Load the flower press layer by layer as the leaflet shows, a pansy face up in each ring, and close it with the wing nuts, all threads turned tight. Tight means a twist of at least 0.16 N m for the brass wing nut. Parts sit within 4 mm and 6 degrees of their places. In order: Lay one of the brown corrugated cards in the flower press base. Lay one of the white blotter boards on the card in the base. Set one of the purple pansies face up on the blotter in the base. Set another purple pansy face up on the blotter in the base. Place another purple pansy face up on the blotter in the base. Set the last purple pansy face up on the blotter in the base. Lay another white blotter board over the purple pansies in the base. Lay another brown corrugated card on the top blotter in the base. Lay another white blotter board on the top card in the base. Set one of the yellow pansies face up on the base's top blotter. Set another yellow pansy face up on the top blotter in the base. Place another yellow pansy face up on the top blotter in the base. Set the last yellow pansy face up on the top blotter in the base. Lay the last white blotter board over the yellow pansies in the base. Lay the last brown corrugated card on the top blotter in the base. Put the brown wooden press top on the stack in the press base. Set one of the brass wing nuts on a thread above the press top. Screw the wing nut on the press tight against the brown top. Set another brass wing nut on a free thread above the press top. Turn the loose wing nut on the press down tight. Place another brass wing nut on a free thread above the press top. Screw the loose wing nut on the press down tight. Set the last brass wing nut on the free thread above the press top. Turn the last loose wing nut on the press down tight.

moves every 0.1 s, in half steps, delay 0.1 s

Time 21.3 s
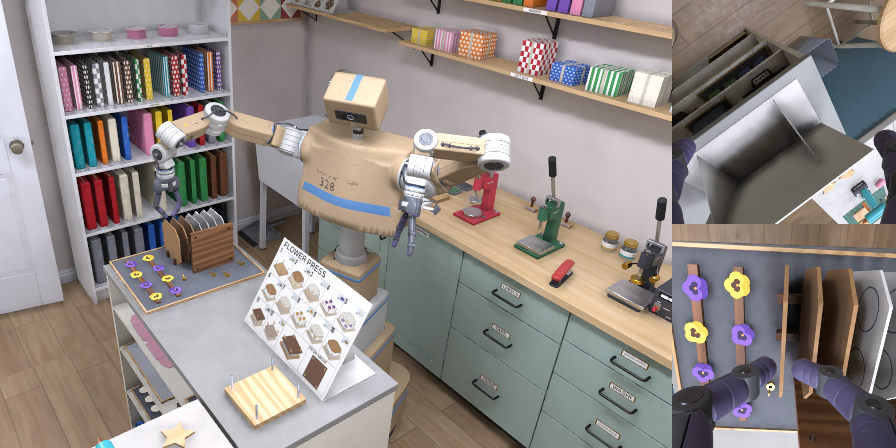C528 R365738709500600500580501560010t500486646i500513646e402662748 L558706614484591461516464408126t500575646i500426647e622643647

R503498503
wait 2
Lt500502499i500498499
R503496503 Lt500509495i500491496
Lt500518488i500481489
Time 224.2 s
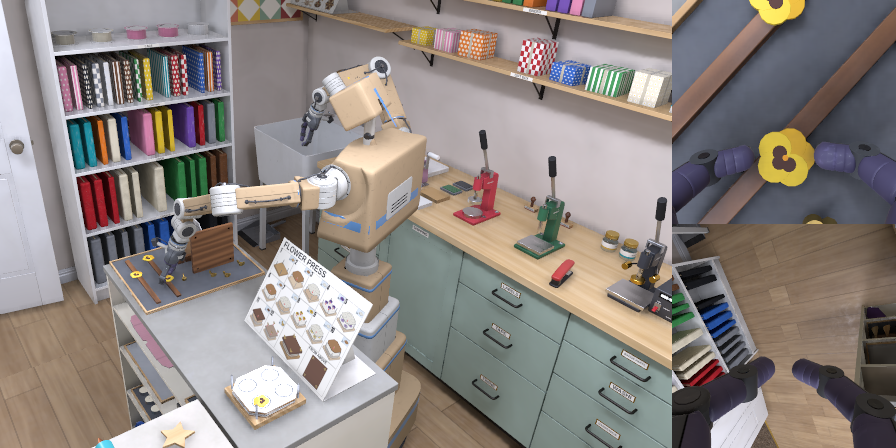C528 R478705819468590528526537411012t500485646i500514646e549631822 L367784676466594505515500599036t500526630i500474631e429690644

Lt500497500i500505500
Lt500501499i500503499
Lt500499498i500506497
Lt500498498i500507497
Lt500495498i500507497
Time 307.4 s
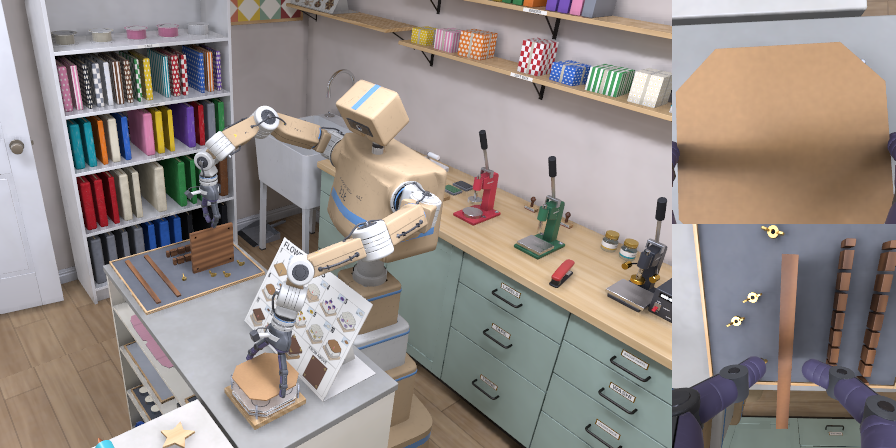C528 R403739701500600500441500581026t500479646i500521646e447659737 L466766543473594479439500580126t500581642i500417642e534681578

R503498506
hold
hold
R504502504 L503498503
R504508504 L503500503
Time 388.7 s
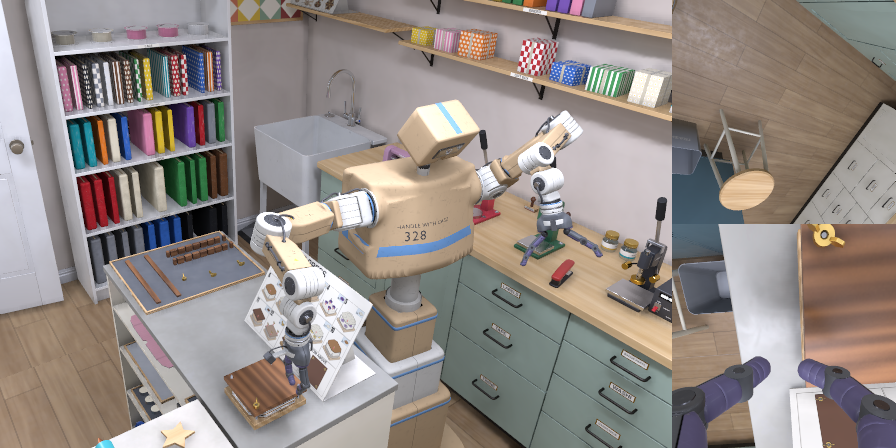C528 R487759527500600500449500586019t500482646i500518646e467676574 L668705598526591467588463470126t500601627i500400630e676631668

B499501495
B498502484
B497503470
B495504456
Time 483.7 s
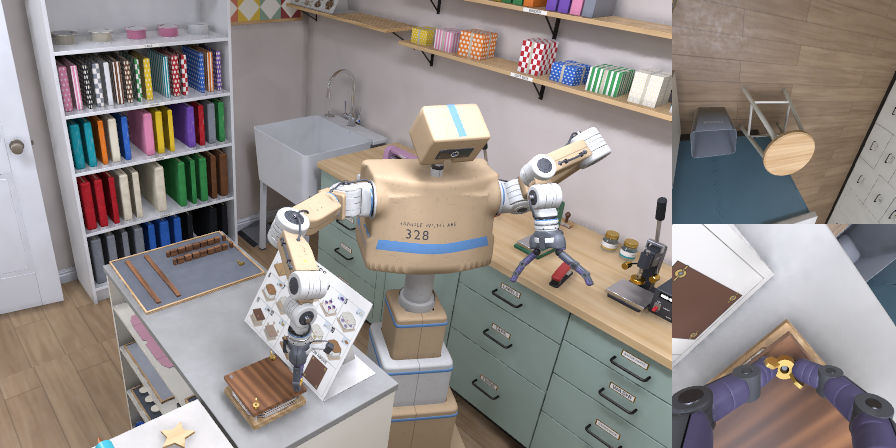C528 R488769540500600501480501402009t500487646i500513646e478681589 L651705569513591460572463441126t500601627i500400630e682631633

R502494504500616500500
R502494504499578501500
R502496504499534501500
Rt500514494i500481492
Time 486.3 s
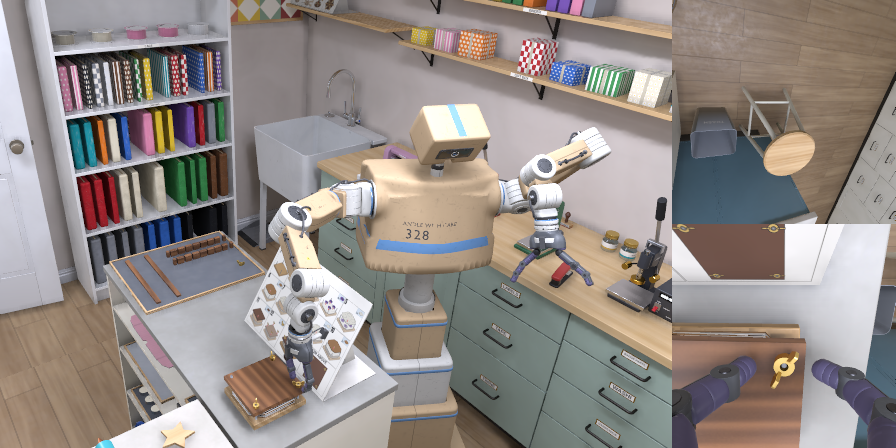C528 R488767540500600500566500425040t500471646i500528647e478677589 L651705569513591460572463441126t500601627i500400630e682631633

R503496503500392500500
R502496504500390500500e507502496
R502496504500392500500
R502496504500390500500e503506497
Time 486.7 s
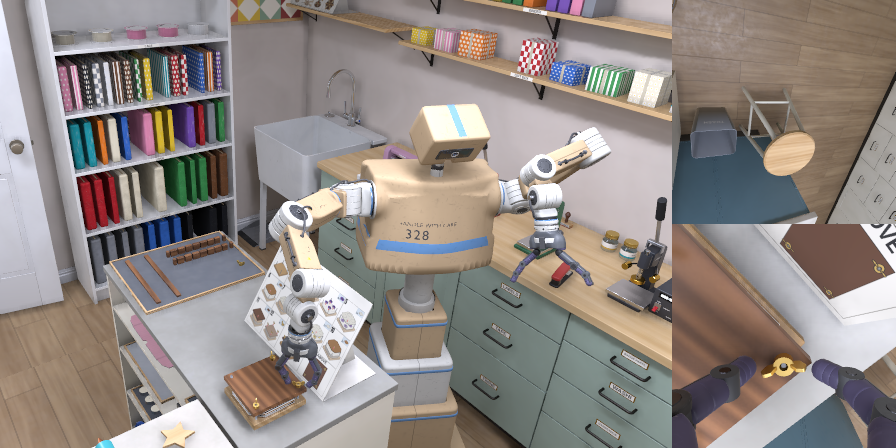C528 R488767539500600500600500494040t500471646i500528647e479676589 L651705570513591460572463441126t500601627i500400630e682631633

R501496501500392500500
R500498503500390500500e503506497
R502496504500390500500
R502496504500390500500e501504499
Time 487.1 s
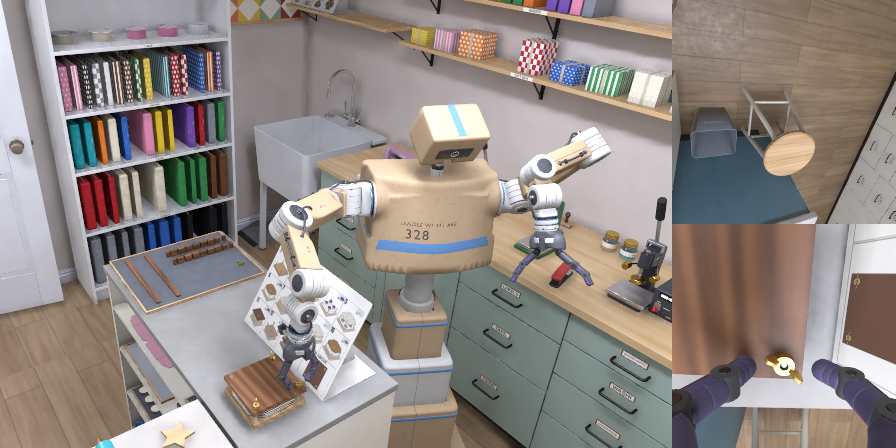C528 R488768539500600500574500567040t500471646i500528647e479676589 L651705569513591460572463441126t500601627i500400630e682631633

R503496503500392500500
R502498504500390500500e507502496
R501496501499390499500e501502499
R500496503499394499500
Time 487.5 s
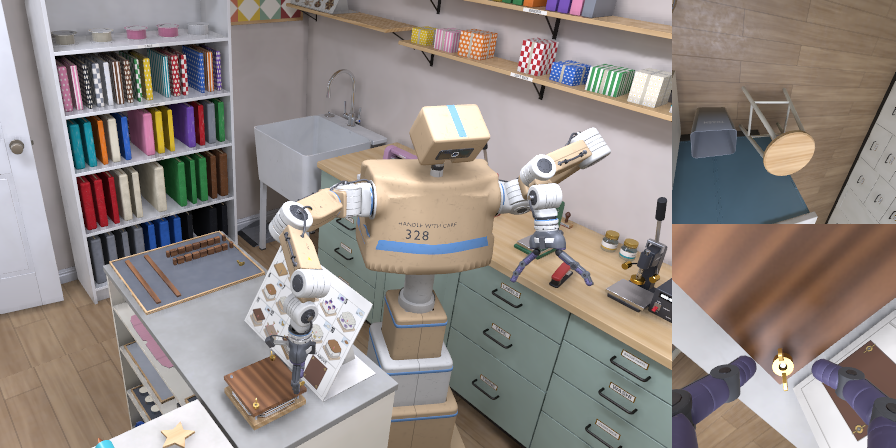C528 R488768540500600501502499600040t500471646i500528647e479676589 L651705570513591460572464441126t500601627i500400630e682631633

R502496504499426501500
R503496503499468501500
hold
hold
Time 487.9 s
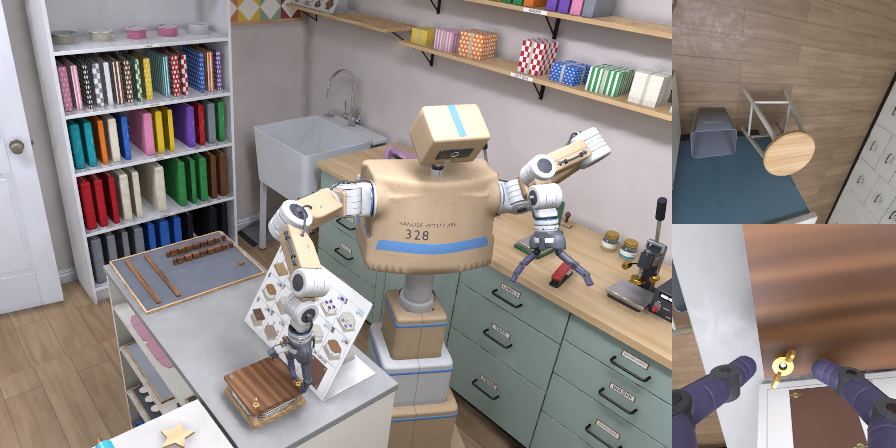C528 R488768539500600500451500587040t500471646i500528647e479675589 L651705570513591460572463441126t500601627i500400630e682631633

R502498504t500504500i500496500
R502500504t500506500i500494500
R502500504
R503500503t500506500i500494500
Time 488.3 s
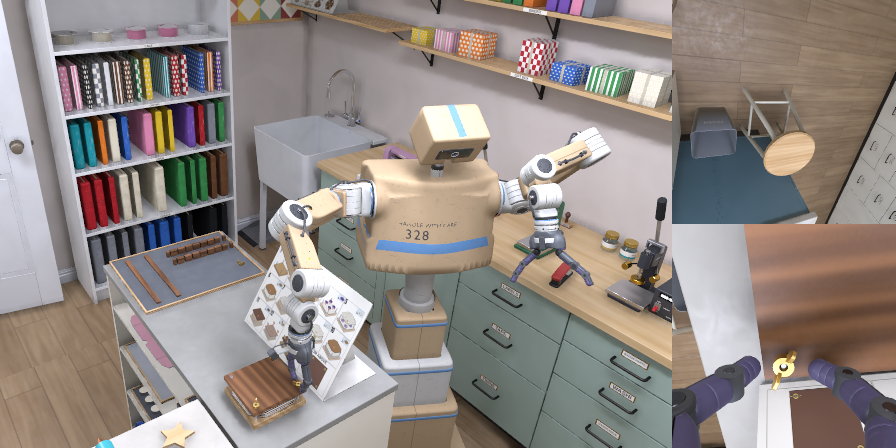C528 R488768540500600500452500588031t500476646i500524647e479676589 L651705570513591460572463441126t500601627i500400630e682631633

Rt500506500i500494500
Rt500506500i500494500
Rt500506500i500494500
Rt500506500i500494500
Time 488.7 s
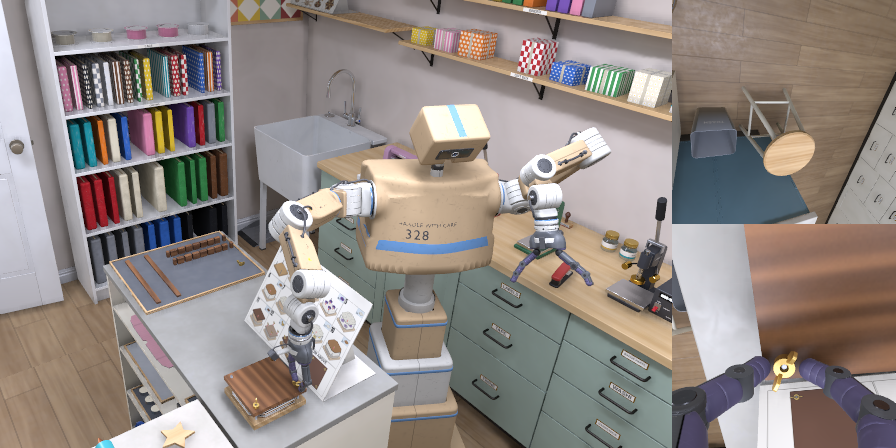C528 R488768539500600500452500588019t500483646i500518647e479676589 L651705570513591460572463441126t500601627i500400630e682631633

Rt500506500i500494500
Rt500501500i500494500
Rt500504498i500494498
R500498503500508500500t500511495i500485493
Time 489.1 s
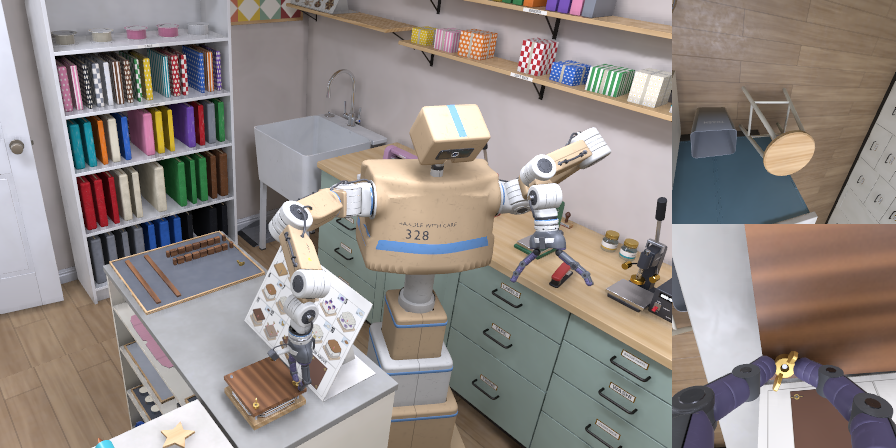C528 R488768539500600500452500588012t500486647i500514648e479676589 L651705570513591460572463441126t500601627i500400630e682631633

R500498503500546500500t500518492i500477488
R502496504500586500500t500518491i500475487
R502496504500608500500t500519491i500475487
R502496504500612500500
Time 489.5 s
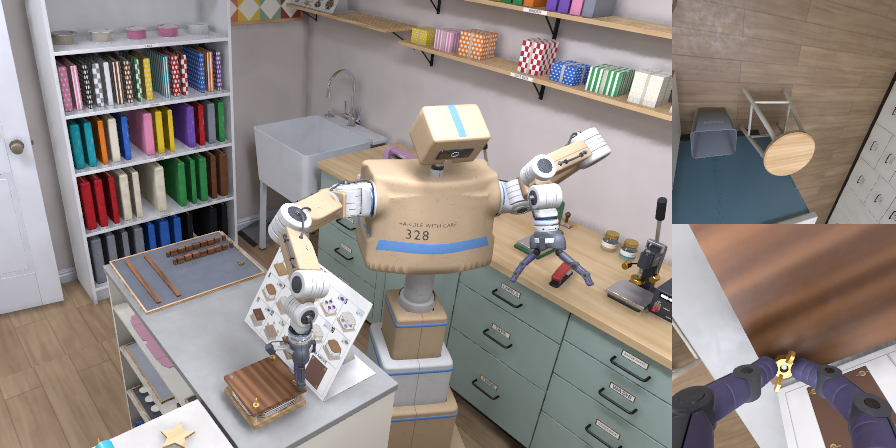C528 R488768539500600500492500600009t500487646i500513647e478678589 L651705569513591460572464441126t500601627i500400630e682631633

R502496504500612500500t500518492
R502496504500614500500e507508496
R502496504500612500500
R502496504500614500500e507504496
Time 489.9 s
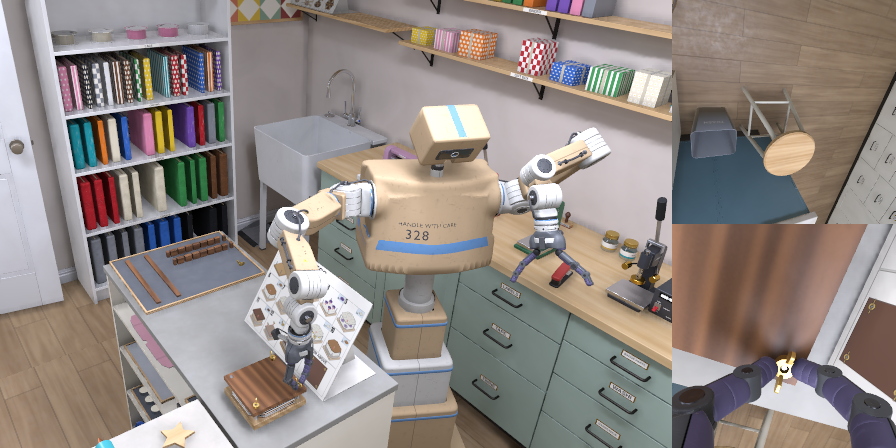C528 R488769539500600500574500567009t500487646i500513647e477681589 L651705570513591460572464441126t500601627i500400630e682631633

R502496504500614500500
R502496504501612501500e513500493
R502496504500614500500e510496496
R502496504500612500500
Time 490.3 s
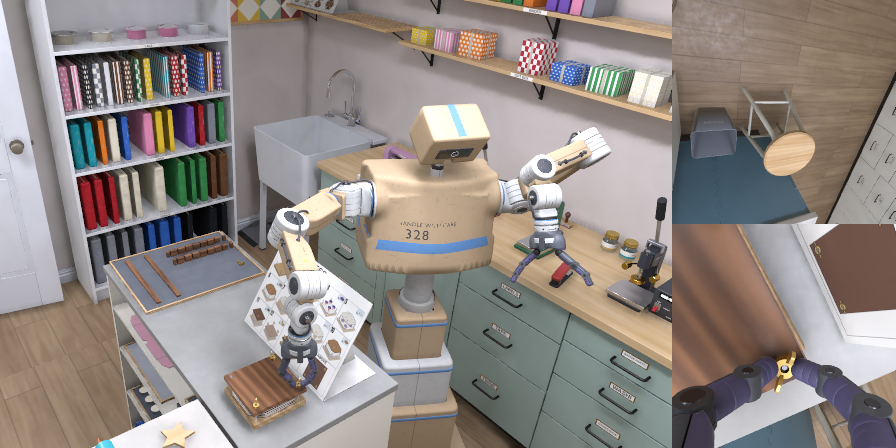C528 R488769539500600500600500492009t500488646i500513647e478681589 L651705569513591460572464441126t500601627i500400630e682631633

R502496504500614500500e507502496
R502496504500612500500
R503496503500612500500e507500496
R503496503500612500500
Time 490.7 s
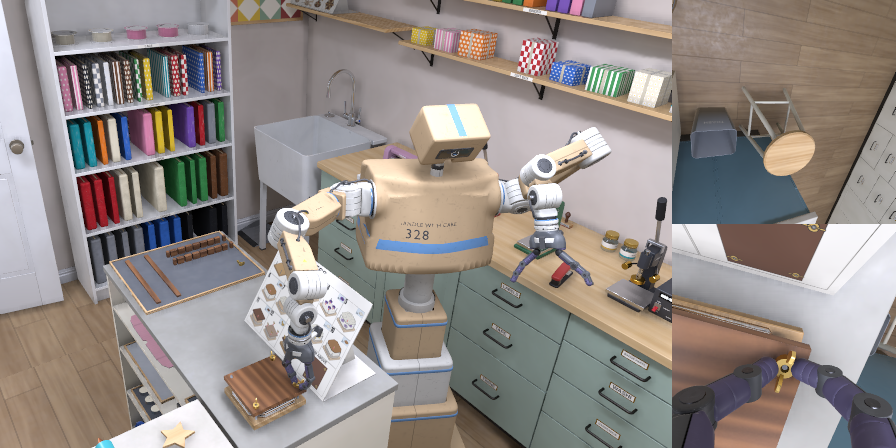C528 R488769539500600500569500428008t500488646i500513647e478681589 L651705570513591460572463441126t500601627i500400630e682631633

R503496503500612500500e503500497
R503496503500612500500
R503494503500612500500e503498497
R503496503499612501500
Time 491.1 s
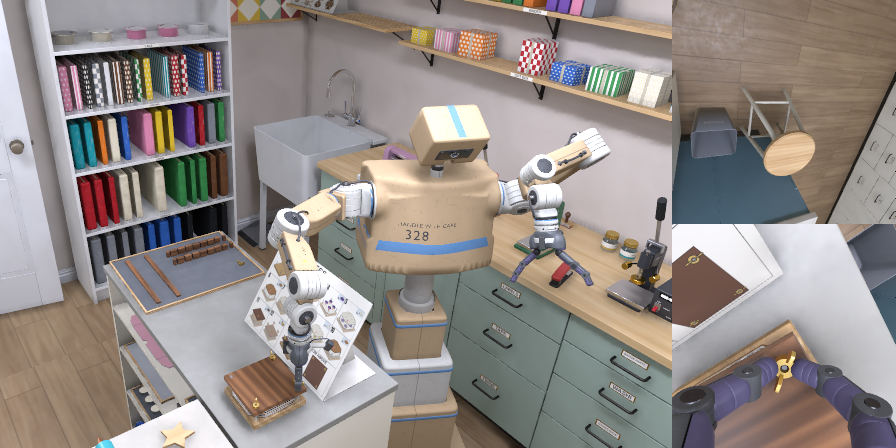C528 R488769540500600501493501400009t500488646i500513647e478682589 L651705570513591460572464441126t500601627i500400630e682631633

R503496503499610501500
R502496504500606500500
R502496504500566500500
R502496504500524500500
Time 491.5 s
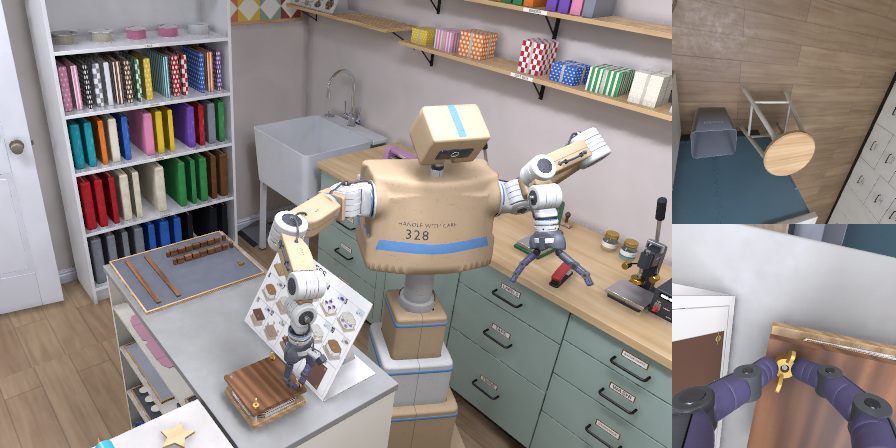C528 R488769539500600500425500434009t500488646i500513647e477684589 L651705569513591460572463441126t500601627i500400630e682631633

hold
hold
R502490504t500509496i500486494
R502484504t500501500i500499500
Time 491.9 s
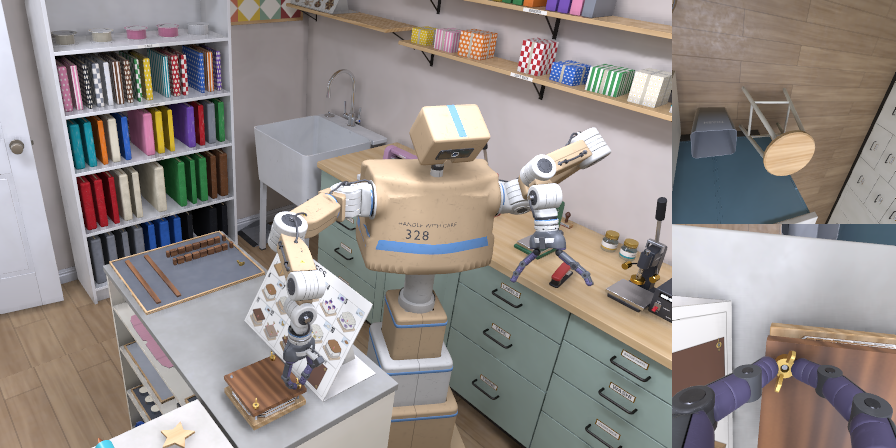C528 R488768540500600500423500436009t500487646i500513647e477684589 L651705569513591460572464441126t500601627i500400630e682631633

R503476503t500498500i500502500e506482497
R502474504t500495500i500505500e508480497
R503476503t500488500i500512500e504482498
R503482503t500485500i500514500e504486498
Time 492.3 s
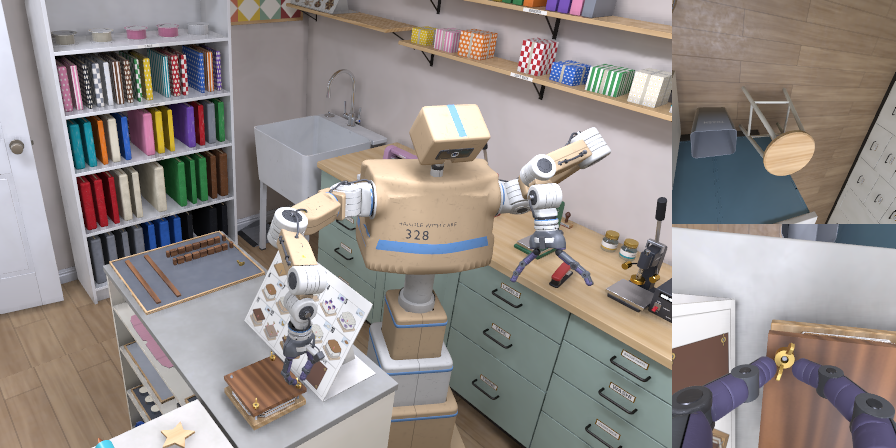C528 R488764540500600500423500436017t500483646i500516646e477680590 L651705570513591460572463441126t500601627i500400630e682631633

hold
R502494504
Ri500503500
hold
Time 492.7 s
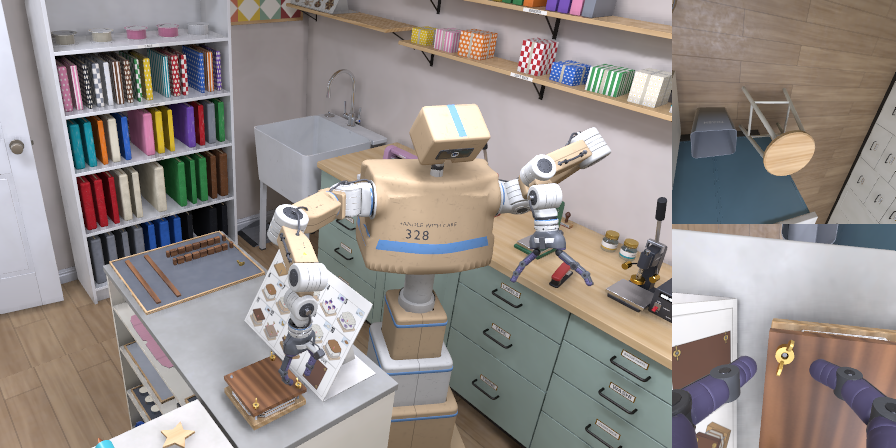C528 R488763540500600500423500436039t500472646i500527647e477679590 L651705569513591460572463441126t500601627i500400630e682631633

R502496504499494501500
R502496504499454501500
R503498503500412500500
R501498501500392500500
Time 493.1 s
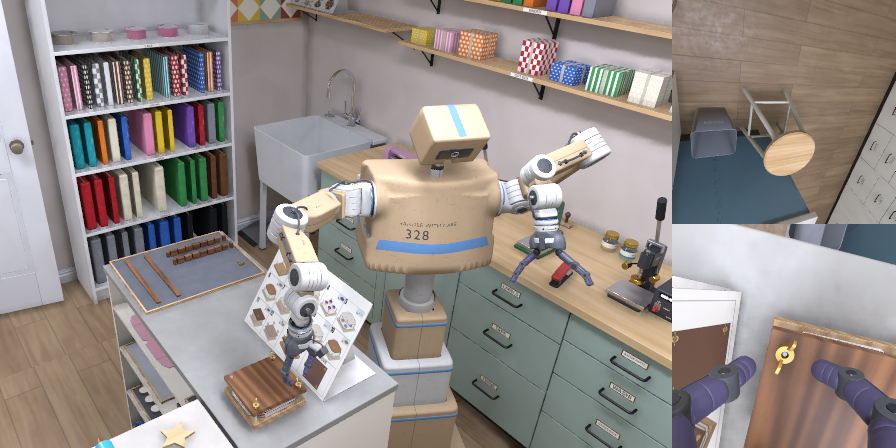C528 R488763540500600500440500420040t500471646i500528647e477678590 L651705570513591460572463441126t500601627i500400630e682631633

R501498501500388500500e508486497
R502498504500386500500
R502496504500386500500
R502496504500388500500
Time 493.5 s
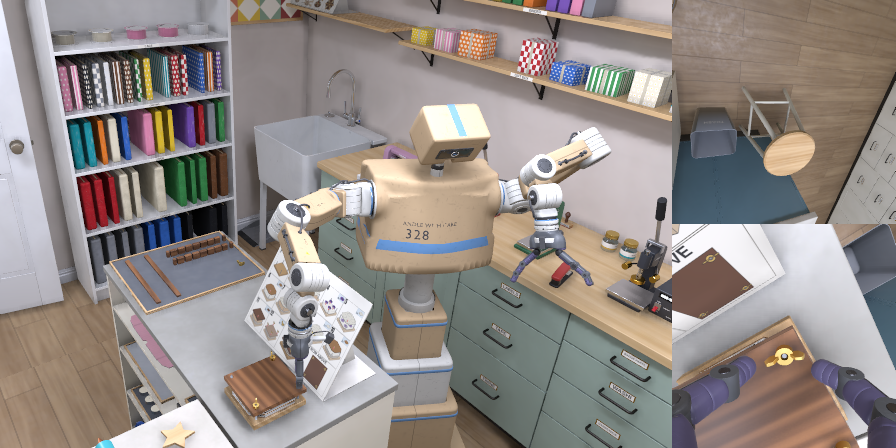C528 R488764540500600500528500404040t500471646i500528647e478675590 L651705570513591460572463441126t500601627i500400630e682631633

R503496503500386500500
R502498504500386500500
R501498501500386500500e507502496
R503498503500384500500
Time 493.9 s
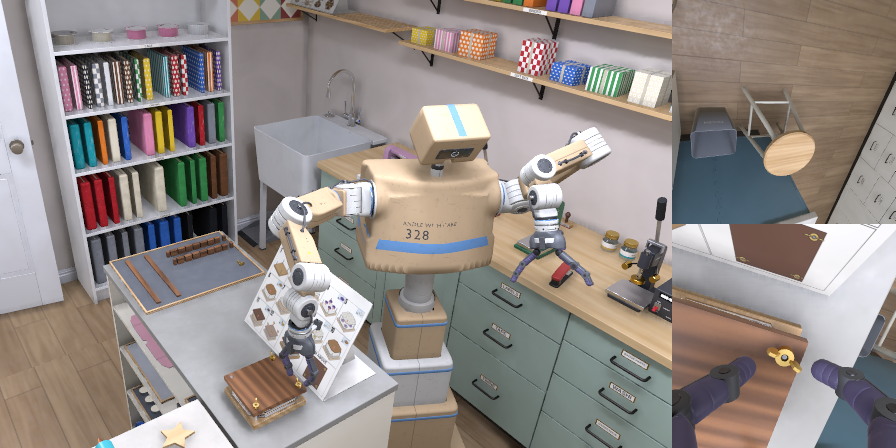C528 R488764540500600500585500447040t500471646i500528647e479673590 L651705569513591460572463441126t500601627i500400630e682631633

R502498504500386500500e507502496
R502496504500386500500
R502498504500386500500e504508496
R503498503500386500500
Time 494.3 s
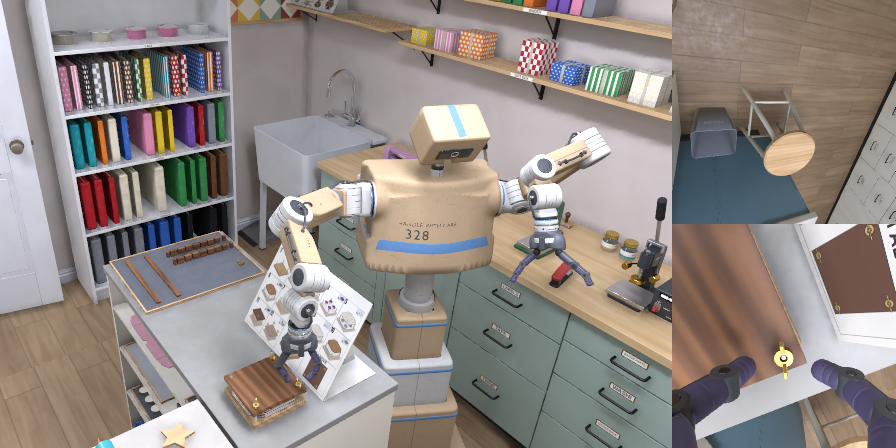C528 R488764540500600500593500538040t500471646i500528647e479674590 L651705570513591460572463441126t500601627i500400630e682631633

R500500503500386500500e504508496
R501496501499386501500
R502498504499388501500e506500497
R503496503500388500500e503508497
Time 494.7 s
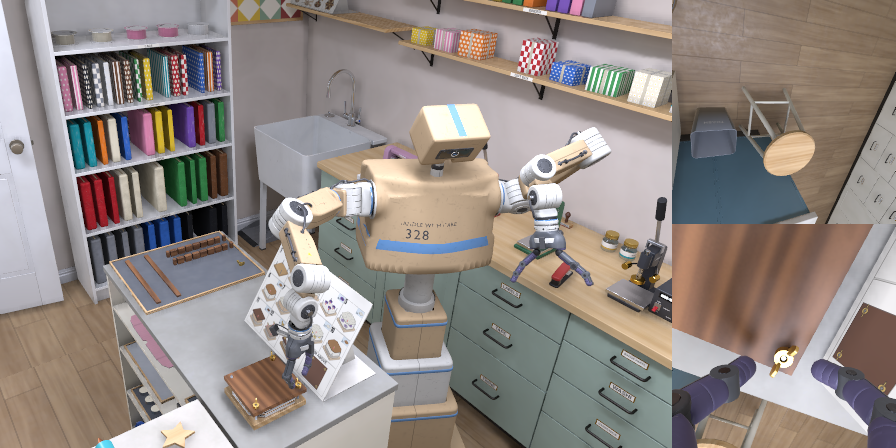C528 R488764539500600500534500594040t500471646i500528647e479674590 L651705569513591460572463441126t500601627i500400630e682631633

R502498504500386500500
R502498504500386500500
R502498504500386500500e507502496
R503496503500388500500
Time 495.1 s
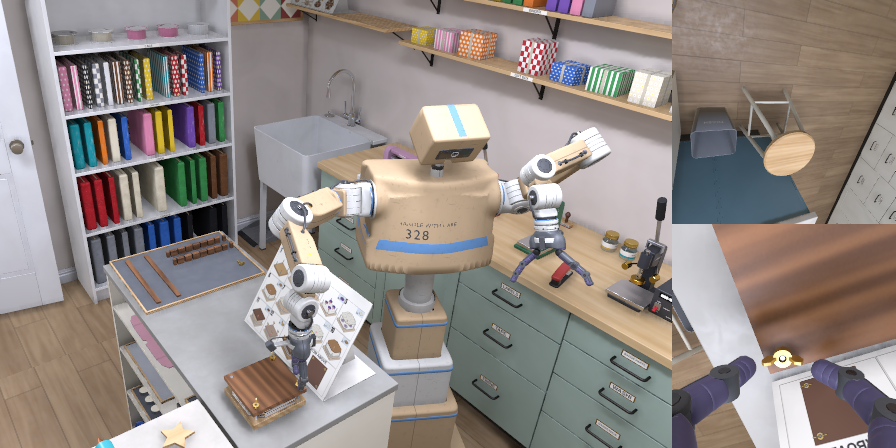C528 R488764539500600500453500588040t500471646i500528647e479674590 L651705570513591460572464441126t500601627i500400630e682631633

R500500503500392500500e504508496
R503508503500424500500
R502518504500462500500
R502512504500486500500
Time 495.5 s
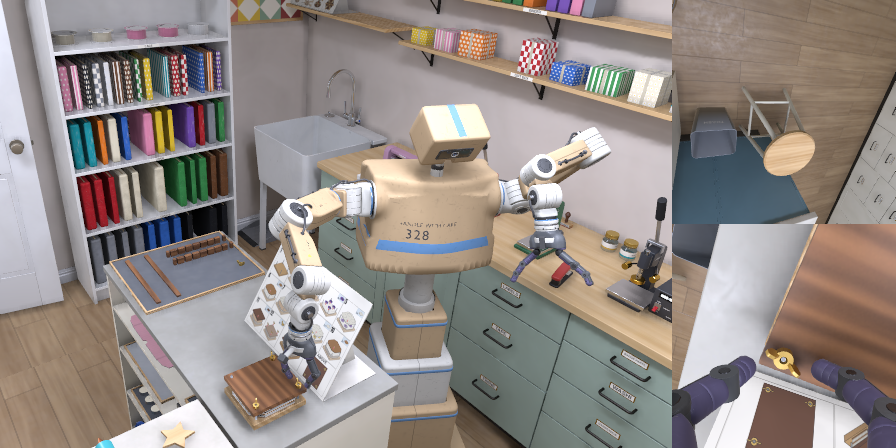C528 R488766540500600500414500552040t500471646i500528647e479675589 L651705570513591460572463441126t500601627i500400630e682631633

hold
hold
R501498501t500505500i500495500
hold
R501500501t500505500i500495500
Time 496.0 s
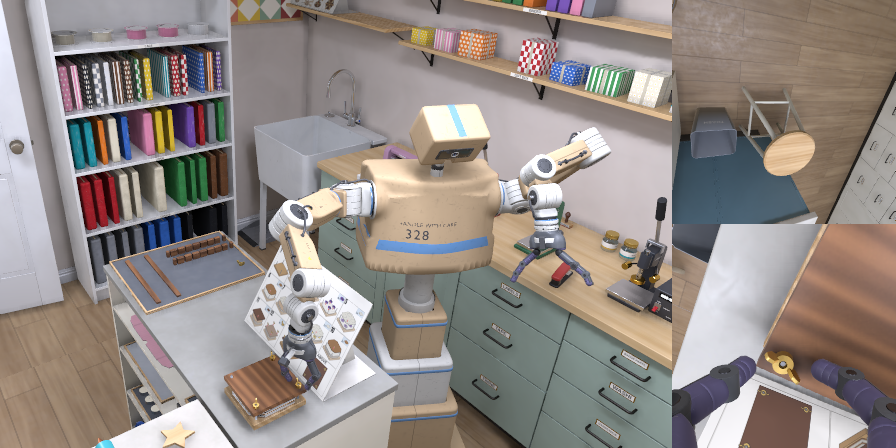C528 R488768540500600500413500549038t500472646i500527647e479676589 L651705570513591460572463441126t500601627i500400630e682631633

R503500503t500505500i500495500e504510496
Rt500505500i500495500e500514497
Rt500505500i500495500
Rt500505500i500495500
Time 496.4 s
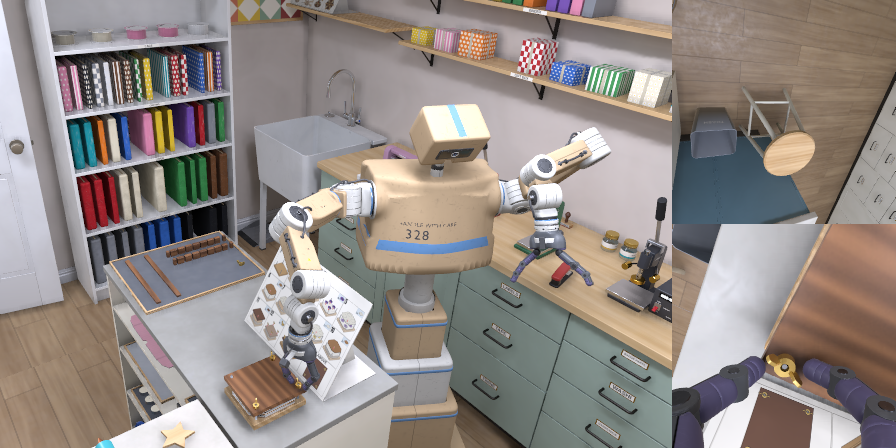C528 R488768539500600500413500549023t500480646i500520647e479677589 L651705569513591460572463441126t500601627i500400630e682631633

Rt500505500i500495500
Rt500505500i500495500
Rt500505500i500495500
Rt500499500i500495500
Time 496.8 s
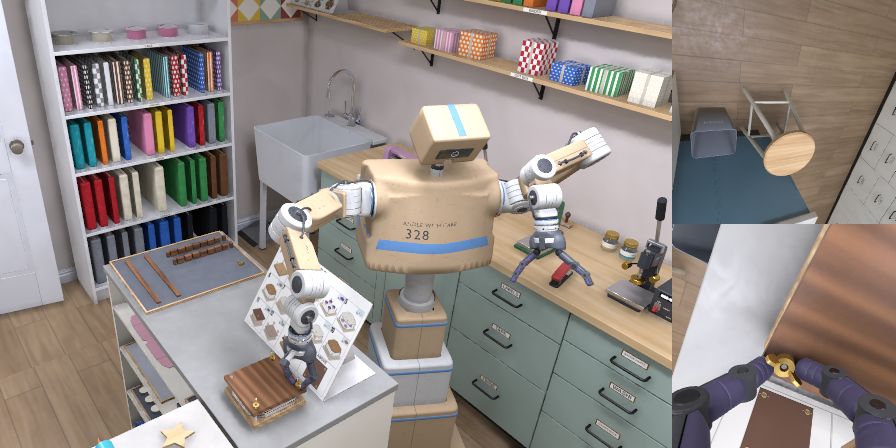C528 R488768539500600500413500549014t500485646i500515647e479678589 L651705570513591460572463441126t500601627i500400630e682631633

R500498503500506500500t500506497i500491496
R500498503500542500500t500513494i500482491
R503496503499582501500t500519491i500476487
R503496503499602501500t500517492
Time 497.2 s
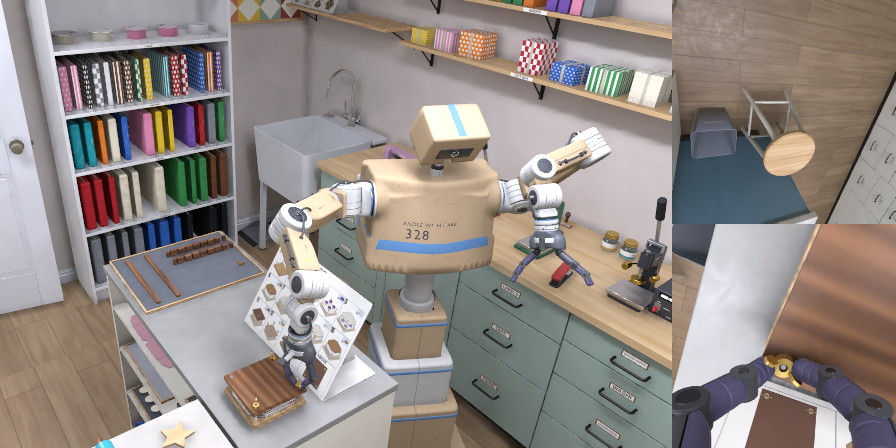C528 R488768539500600500424500565010t500486646i500513646e478679589 L651705570513591460572463441126t500601627i500400630e682631633

R503496503500606500500t500517492
R502496504500606500500
R502496504500606500500e506502497
R502496504500604500500
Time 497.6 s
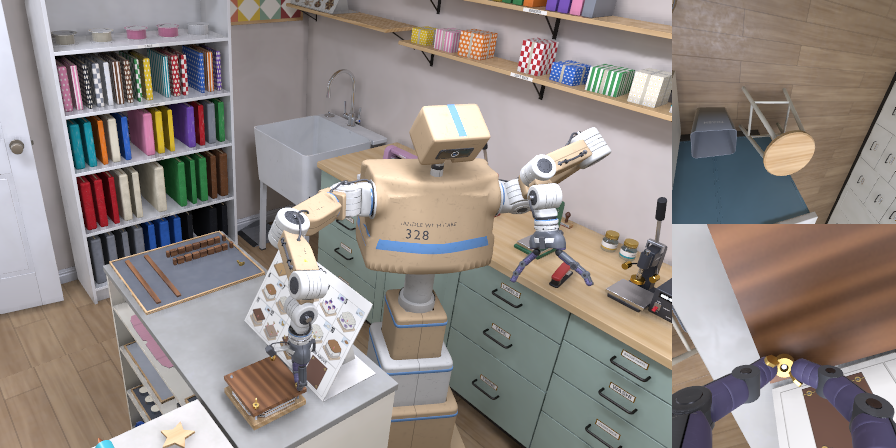C528 R488768539500600500482500598009t500487645i500513646e478681589 L651705569513591460572463441126t500601627i500400630e682631633

R502496504500606500500e510498496
R502498504500608500500
R502498504500604500500e507500496
R502496504500604500500 Le497504497
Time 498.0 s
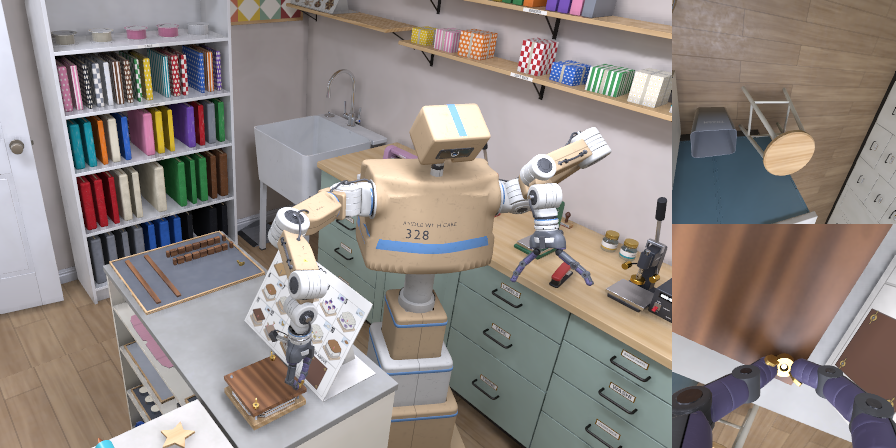C528 R488768539500600500556500583009t500487645i500513646e478681589 L651705569513591460572463441126t500601627i500400630e682631633

R503496503500600500500e508498497
R502498504500580500500
R502496504500558500500
R502498504500546500500
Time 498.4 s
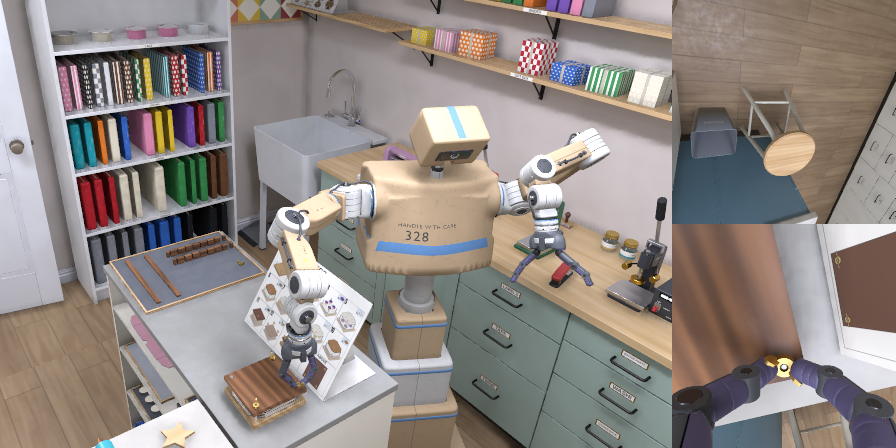C528 R488768539500600500596500528009t500487645i500512646e478681589 L651705570513591460572464441126t500601627i500400630e682632633

R503498503500542500500e508502494
R503496503500542500500e511492494
R503498503500542500500
R502498504500542500500
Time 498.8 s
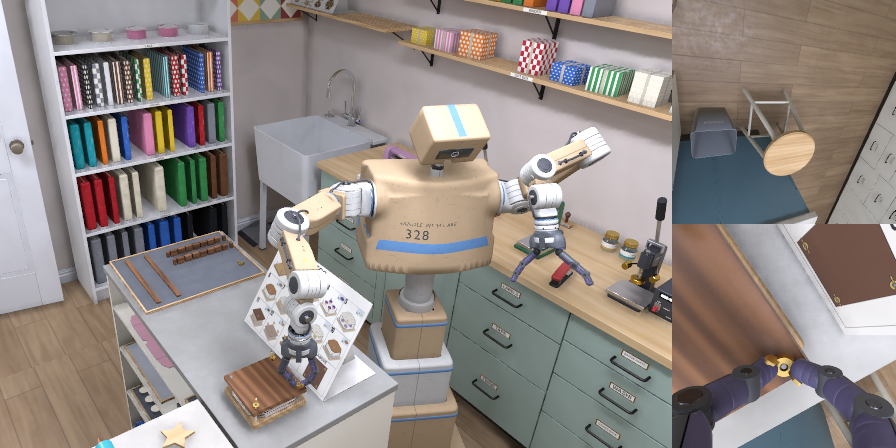C528 R488768539500600500600500496008t500487645i500512646e478680589 L651705569513591460572463441126t500601627i500400630e682631633

R502496504500544500500
R502496504500544500500
R503498503500542500500e507494496
R503498503500532500500
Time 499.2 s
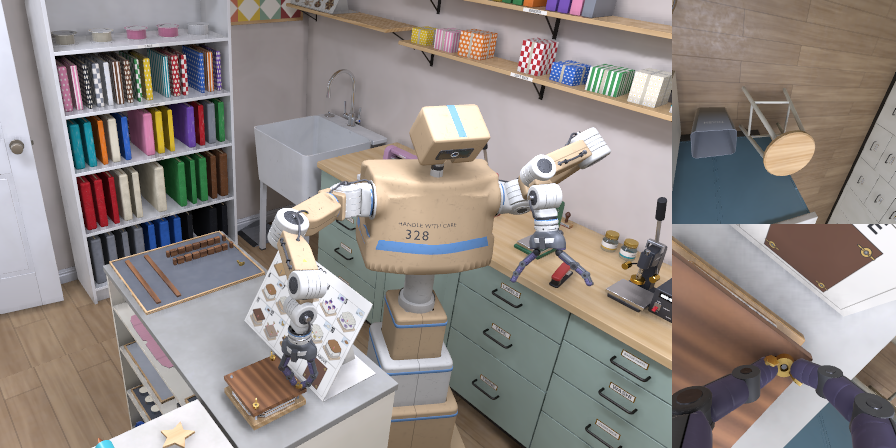C528 R488768539500600500594500466009t500487645i500512646e477681589 L651705569513591460572464441126t500601627i500400630e682631633

R502496504500520500500
R503496503500496500500
hold
hold
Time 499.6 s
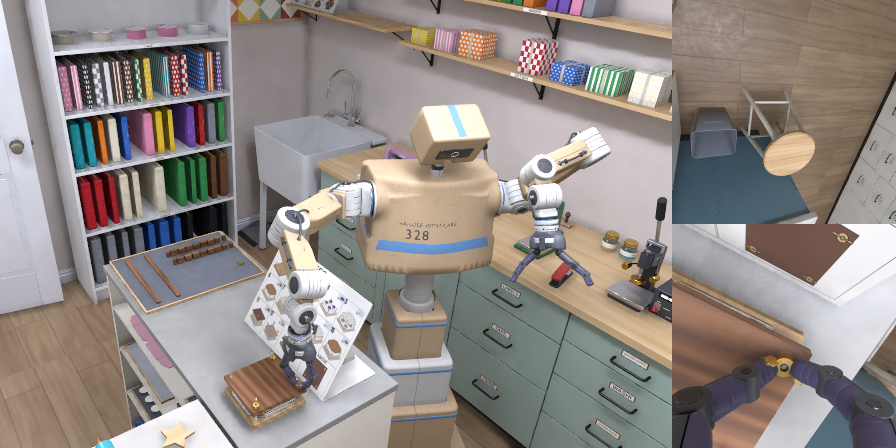C528 R488768539500600500589500454009t500487645i500512646e478680589 L651705569513591460572463441126t500601627i500400630e682631633

hold
hold
Rt500512495i500483492
Rt500504499i500494498
Rt500499500i500501500
Rt500497500i500503500
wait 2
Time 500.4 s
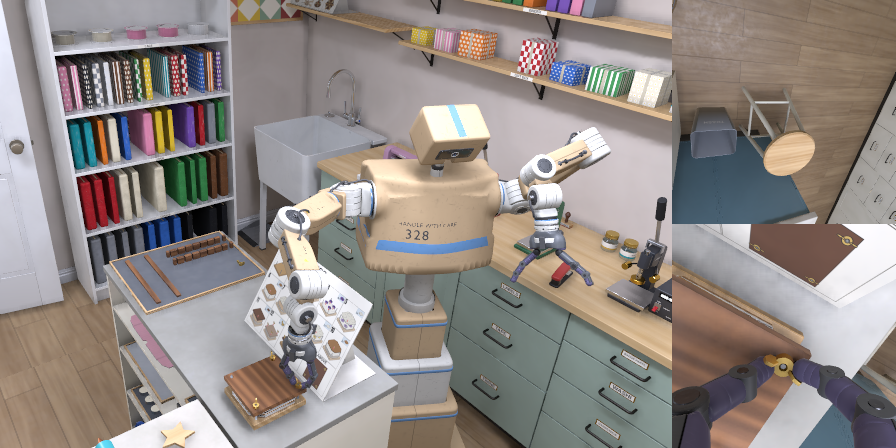C528 R488768539500600500590500456015t500484646i500515646e478680589 L651705569513591460572464441126t500601627i500400630e682631633

Ri500501500
Ri500501500
R502494504
R500484506500498500500t500500499
R497474506500492500500
R490468513500476500500
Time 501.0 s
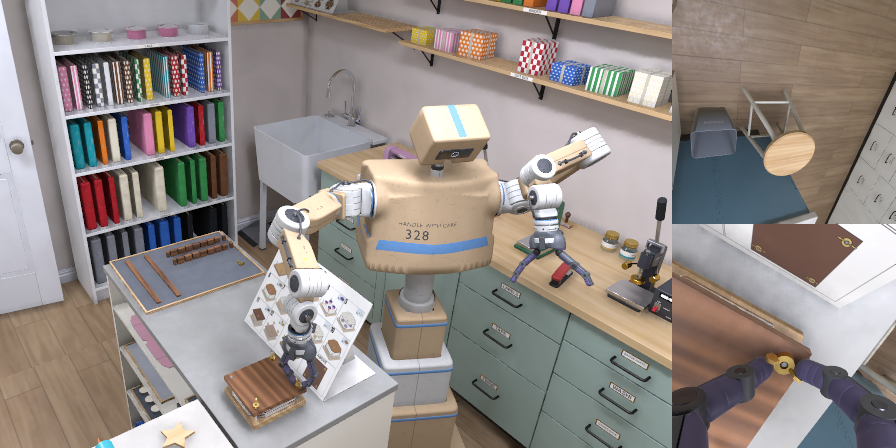C528 R488767539500600500590500457016t500483645i500516646e478680589 L651705569513591460572463441126t500601627i500400630e682631633

R483470520500456500500
R471476527500432500500t500499501i500501500
R463484533499412501500
R457488539500400500500t500498501i500501501
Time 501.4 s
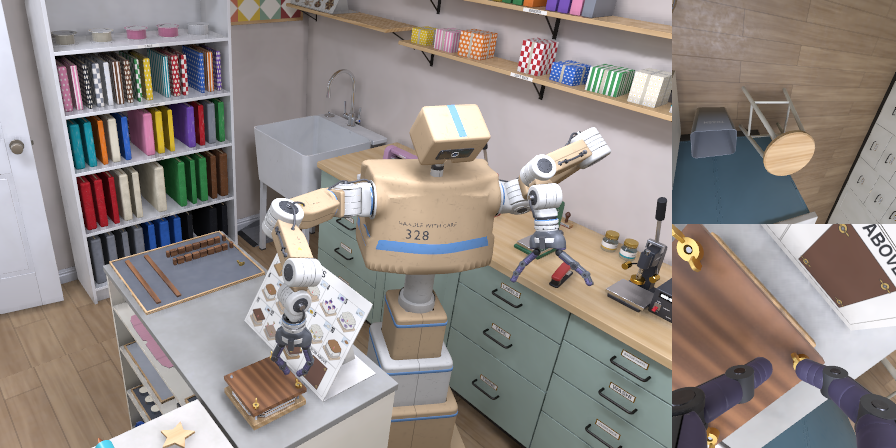C528 R482761544500600500600500503017t500483645i500517646e471675595 L651705570513591460572464441126t500601627i500400630e682631633

R457490542500394500500i500501501
R457492542500390500500e470486532
R456492543500390500500e471486533
R456492541500392500500e472488535
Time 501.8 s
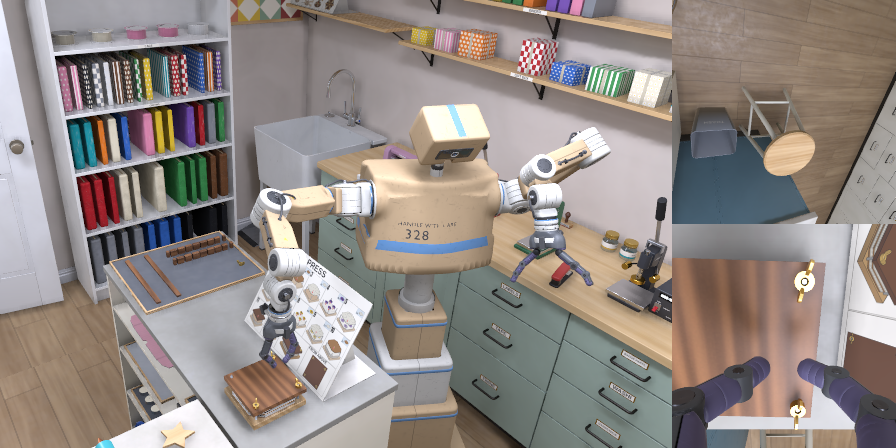C528 R474760552501600500575500566019t500482646i500518647e465673601 L651705570513591460572464441126t500601627i500400630e682631633

R456492541500392500500e471504533
R456492541499390501500
R456492541499394501500
R461494538500404503500
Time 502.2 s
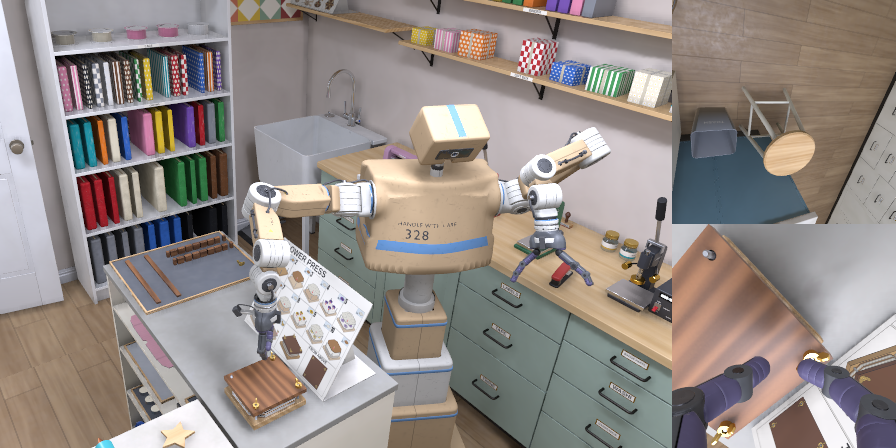C528 R464760560501600500507500600019t500482646i500518647e458673610 L651705570513591460572464441126t500601627i500400630e682631633

R468494530501418501500
R479494522501444501500
R488494516500464500500
R495496509500482500500
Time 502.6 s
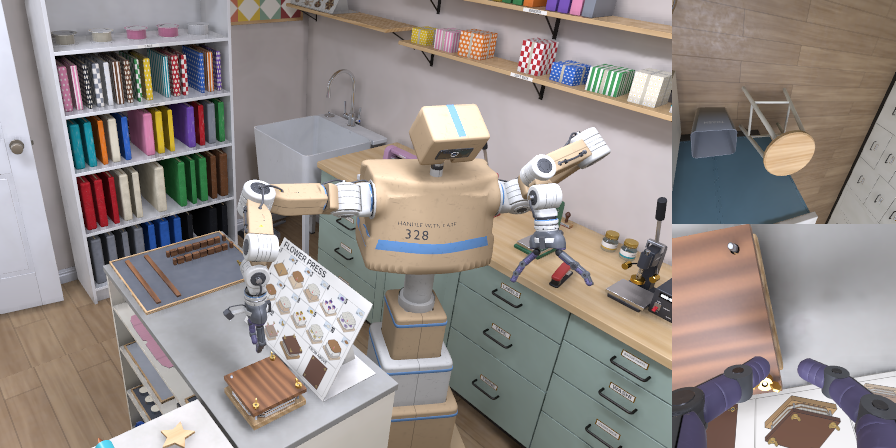C528 R458759565500600500456500590019t500482646i500518647e454674616 L651705570513591460572464441126t500601627i500400630e682631633

hold
hold
R503496503
hold
B500500495
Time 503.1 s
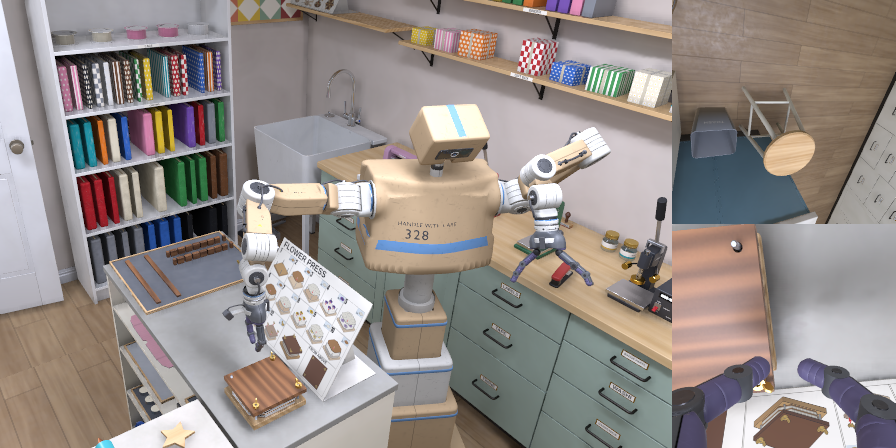C528 R457759566501600500452500588019t500482646i500518647e453674616 L651705569513591460572464441126t500601627i500400630e682631633

B499500485
B499501474
B499501464
B498501455
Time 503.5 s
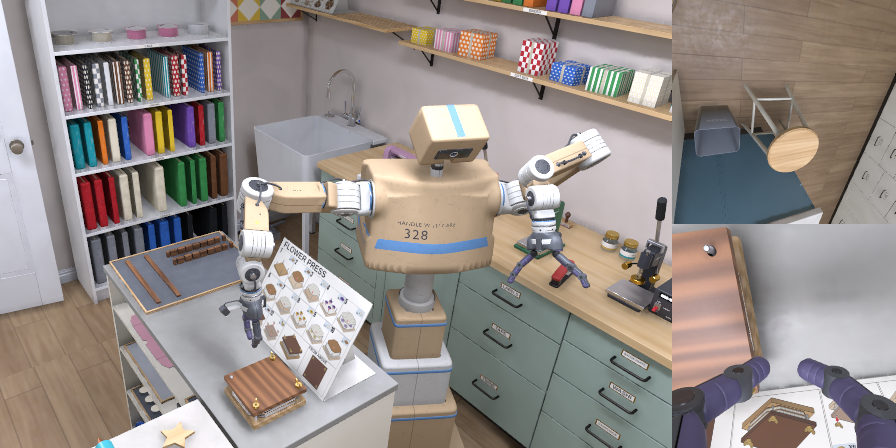C528 R453759571501600500456500590019t500482646i500518647e452674622 L647705567512591459570464438126t500601627i500400630e681631629

B498501445
B498501438
B498501431
B497502425
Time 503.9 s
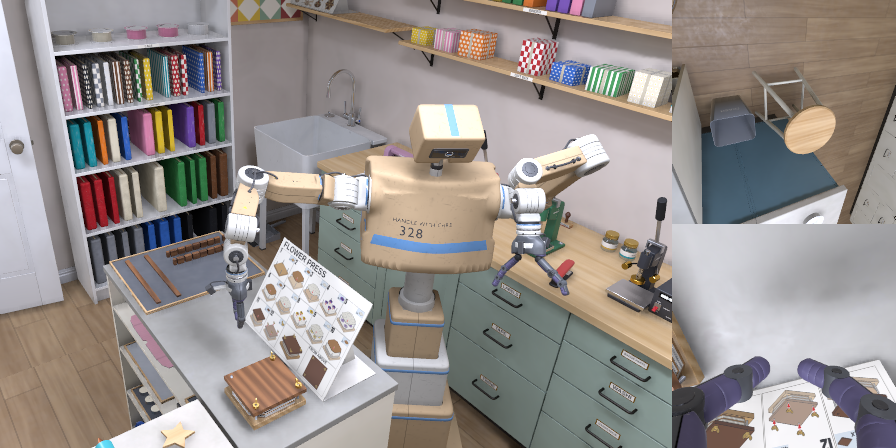C528 R441759594501600500470500595019t500482646i500518647e447674644 L631705560505591458559463428126t500601627i500400630e674631616

B497502420
B497501419
B497501417
B497502419
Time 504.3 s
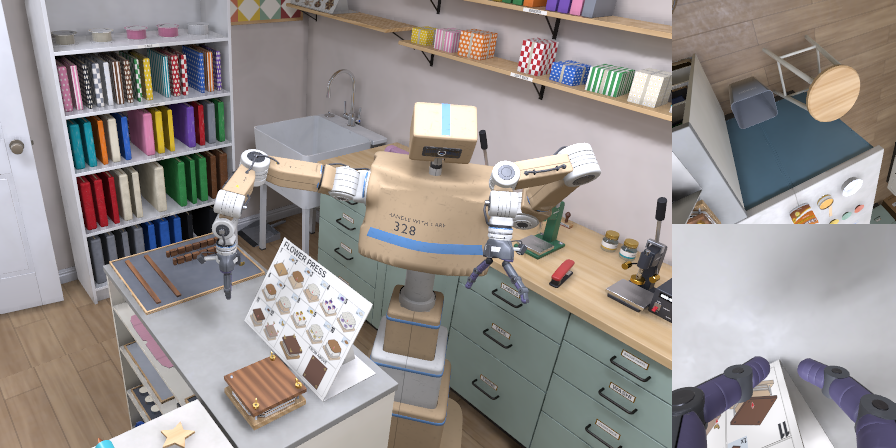C528 R429759630501600500492500600019t500482646i500518647e446674678 L607705553496591458542464417126t500601627i500400630e661631598

B497502423
B497501426
B497501429
B498502438
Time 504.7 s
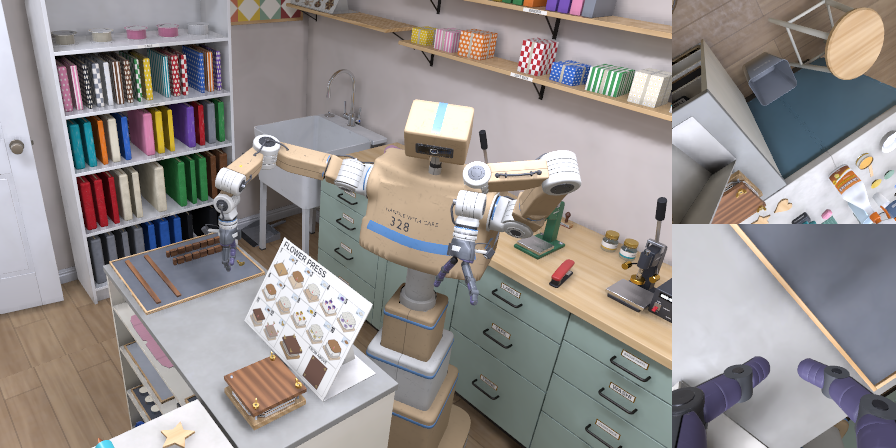C528 R425759668501600500516500599019t500482646i500518647e453674711 L580705553486591460521464409126t500601627i500400630e644631584

B498501446
B498501453
B499501463
B499501473
